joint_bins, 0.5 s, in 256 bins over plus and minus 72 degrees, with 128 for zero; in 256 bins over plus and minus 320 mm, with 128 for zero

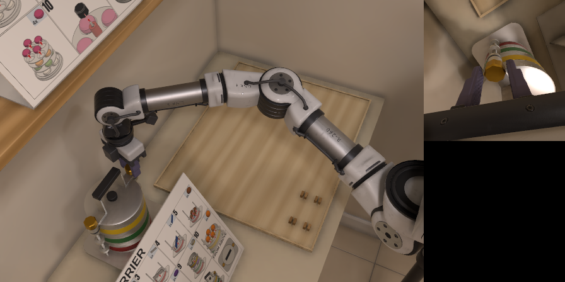R joints 27 106 -97 66 -73 90 143, 871 72 1046, 0 0 -100, -97 26 0, 35. Torso joints 686. Base. Camera 337 536 1954, 33 -54 -78, -88 -47 -5

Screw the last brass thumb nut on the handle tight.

128 124 134 128 123 131 37 82 128 128 128 128
